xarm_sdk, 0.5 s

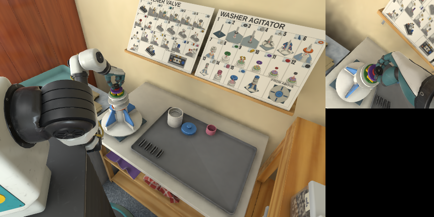R 468 -278 278, 0 0 -100, 67 -74 0, 22, tips 15 31 124, 25 68 125, 5 68 125, -10 43 56, -22 42 51. Base. Camera -299 -286 820, 70 -22 -68, -27 -96 3
arm.set_servo_cartesian([468.2, -278.1, 278.2, 179.9, -0.1, 42.0])
arm.set_gripper_position(192)
arm.move_thumb(14.8, 31.5, 124.0)
arm.move_index(25.4, 68.4, 125.1)
arm.move_middle(5.5, 68.0, 124.6)
arm.move_ring(-10.0, 43.2, 55.6)
arm.move_little(-21.7, 41.8, 50.7)
base.move(0.0, 0.0, 0.0)

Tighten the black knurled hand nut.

arm.set_servo_cartesian([469.8, -278.8, 277.4, 179.9, 0.1, 18.9])
arm.set_gripper_position(62)
arm.move_thumb(21.1, 72.9, 101.7)
arm.move_index(20.4, 46.4, 117.1)
arm.move_middle(5.2, 49.3, 116.5)
arm.move_ring(-10.1, 43.5, 55.4)
arm.move_little(-21.0, 41.0, 51.2)
base.move(0.0, -0.1, 0.0)
